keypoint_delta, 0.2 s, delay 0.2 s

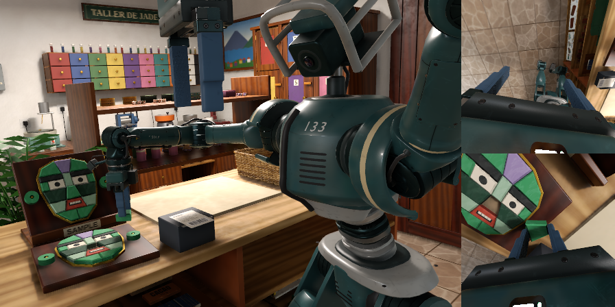R -320 341 999, 1 100 0, 0 0 100, 38. L -41 15 418, 0 100 0, -36 0 93, 110. Base. Camera 438, -1 19 98, 100 5 0

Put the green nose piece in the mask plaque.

R457512432514499513484499489 L500500500 B500500500
